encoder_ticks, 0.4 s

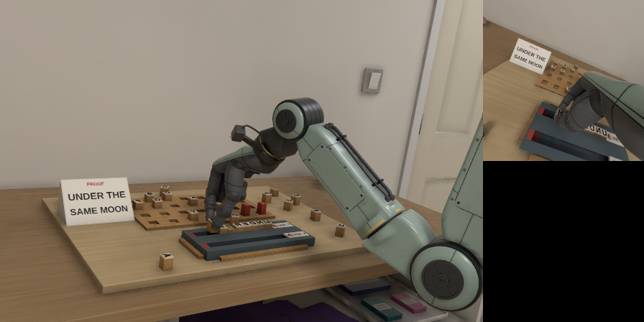R joints -16 2 125 -5 -88 30, 549 145 68, 4 25 -97, 98 -19 0, 5, tips 21 38 148, 22 70 150, 8 54 76, -14 52 68. Torso joints 661. Camera -211 729 398, 75 -62 -22, -61 -78 12
1871,2072,3472,1991,1042,2387,5,21,38,148,22,70,150,8,54,76,-14,52,68,661

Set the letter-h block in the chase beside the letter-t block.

1868,2067,3463,1985,1054,2390,0,22,49,145,24,60,147,8,53,76,-14,52,68,661
